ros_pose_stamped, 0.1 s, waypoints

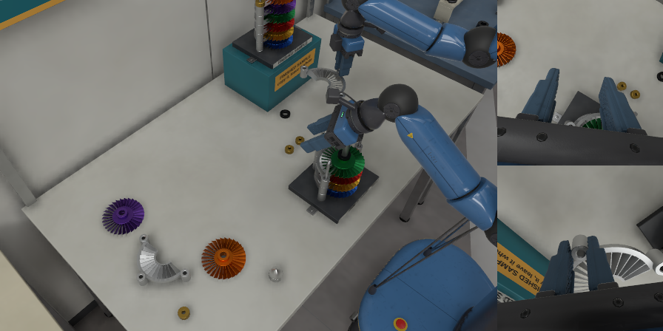R 606 -41 195, 0 0 -100, -86 51 -1, 20. L 477 277 254, 65 27 -71, 39 -92 0, 49. Base. Camera 118 867 1004, 43 -45 -78, -73 -68 -1
right_pose: {position: {x: 0.6060, y: -0.0413, z: 0.1955}, orientation: {x: -0.492, y: 0.870, z: -0.003, w: 0.000}}
right_gripper: {position: 0.0198}
left_pose: {position: {x: 0.4774, y: 0.2770, z: 0.2536}, orientation: {x: -0.907, y: -0.183, z: -0.372, w: 0.076}}
left_gripper: {position: 0.0494}
base: {forward: 0.0000, left: 0.0000, turn_left: 0.000}

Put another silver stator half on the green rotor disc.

right_pose: {position: {x: 0.6039, y: 0.0153, z: 0.2200}, orientation: {x: -0.633, y: 0.775, z: 0.002, w: 0.002}}
right_gripper: {position: 0.0000}
left_pose: {position: {x: 0.5132, y: 0.3219, z: 0.2244}, orientation: {x: -0.905, y: -0.188, z: -0.373, w: 0.078}}
base: {forward: 0.0000, left: -0.0002, turn_left: 0.000}
